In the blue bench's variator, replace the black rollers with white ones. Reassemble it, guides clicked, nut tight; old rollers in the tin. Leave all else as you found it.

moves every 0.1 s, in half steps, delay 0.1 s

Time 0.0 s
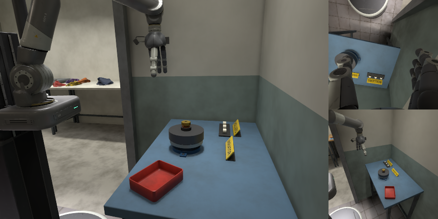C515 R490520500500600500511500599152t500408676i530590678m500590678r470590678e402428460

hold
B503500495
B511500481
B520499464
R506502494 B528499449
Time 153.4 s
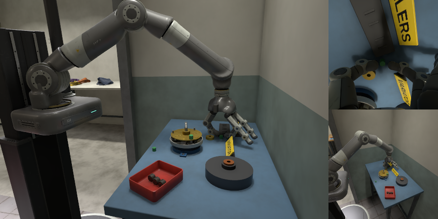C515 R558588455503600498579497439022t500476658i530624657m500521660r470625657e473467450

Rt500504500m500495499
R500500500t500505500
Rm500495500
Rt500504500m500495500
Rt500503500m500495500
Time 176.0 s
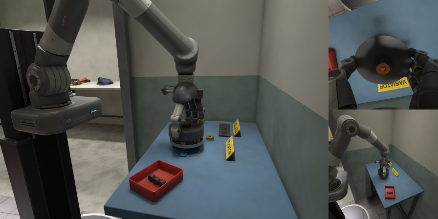C515 R519571435500600500556500583129t500423676i530569678m500574678r470568679e443439425

R500512500
hold
hold
hold
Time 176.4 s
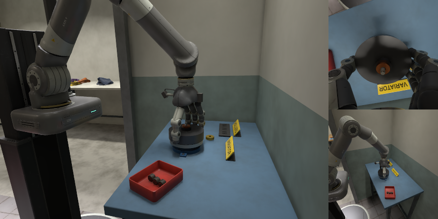C515 R519573435500600500556500583129t500422676i530569679m500574678r470569679e444440425

hold
Rt500518503i500494501r500494501
Rt500515503i500496501m500486503r500495501
Rt500507503i500510500m500494503r500512500
Rt500493502i500529495m500504503r500529495
R500502500t500483499i500545485m500508502r500542488
Rt500487499i500544480m500513499r500539483
Rt500494499i500527484m500511498r500526485
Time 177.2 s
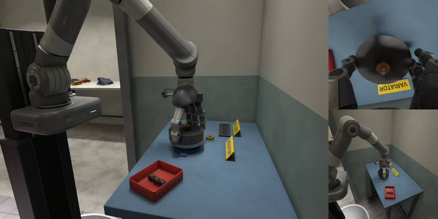C515 R519573435500600500556500583146t500412677i530604671m500581680r470603672e444440425

Rt500497499i500514490r500515488
Rr500509493
Ri500504496
R500492500i500502498m500501500
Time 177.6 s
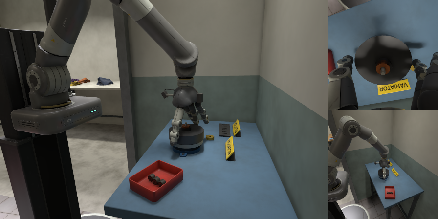C515 R519573435500600500556500583152t500407676i530623658m500590678r470624658e444440425

R500480500
R500462500
R498444499
R500444500
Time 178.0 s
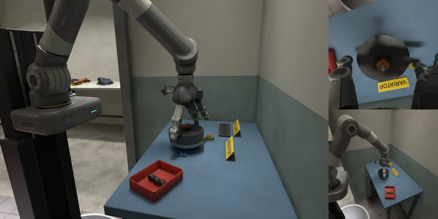C515 R519567435500600500556500583152t500407676i530625657m500591678r470624657e440437426

R500460500
R500480500
hold
R500498500
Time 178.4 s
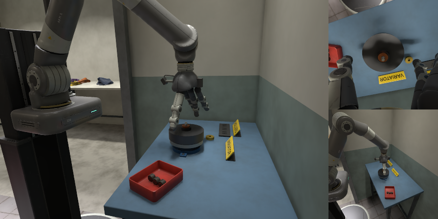C515 R519560435500600500556500583152t500407676i530625657m500591678r470624657e437435427

hold
Rt500501500m500499500
R500496500t500510500m500491500
R502490501t500512500m500488500
R509482505500496500500t500511500m500489500
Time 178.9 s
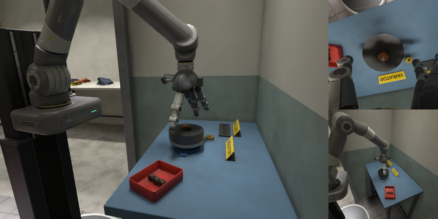C515 R519559435500600500556500583150t500412677i530625657m500585679r470624657e437435427

R517476512500490500500t500509499m500490499
R529478522500482500500t500508499m500489499
R543484531500476500500t500507500m500489500
R553494536500472500500t500507500m500488500
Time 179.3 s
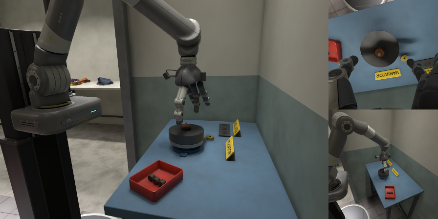C515 R525554440500600500545500590121t500425676i530625657m500569678r470624657e440437427

R556506540500470500500t500507500m500487500
R553520538500470500500t500507500m500488500
R550530535500472500500t500508500m500488500
R546540532501474498500t500508500m500488500
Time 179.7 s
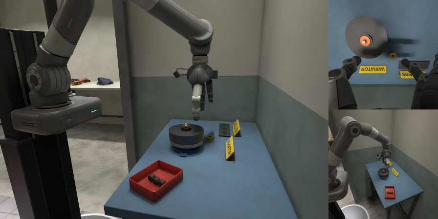C515 R536557447499600500526500597102t500431676i530625657m500556678r470624657e451445428

R541548528501478498500t500509500m500488500
R531554521501482498500t500510500m500488500
R522560516501488498500t500510500m500488500
R514556509501492498500t500510500m500489500
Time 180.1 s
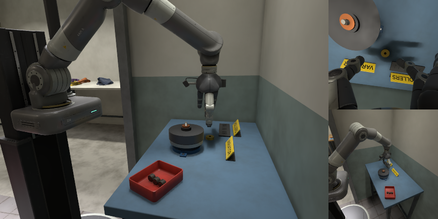C515 R544570453499600500509500600076t500442676i530625657m500541678r470624657e461454429

R507548504t500509500m500495500
R503534503501498498500t500511500m500496500
R499522502t500511500
R500510500t500512500
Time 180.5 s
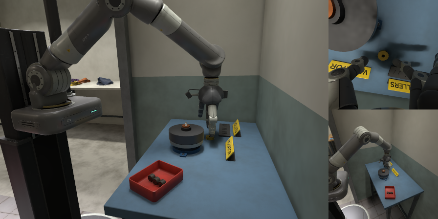C515 R546577454500600500507500600060t500452676i530625657m500535678r470624657e465458429

Rt500503500
Rt500505499i500497502m500491498r500499501
Rt500505499i500500501m500499500r500500499
Rt500506499i500499501m500493499r500499500
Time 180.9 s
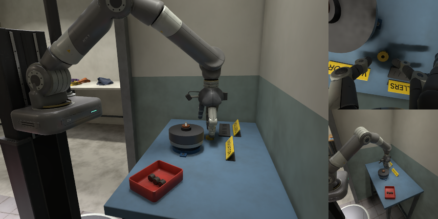C515 R546578454500600500507500600048t500459676i530623658m500530677r470624658e465458428

R500506500t500504500i500502499m500504501r500501499
R500516500r500505496
R499522502r500505496
R499526502t500501500
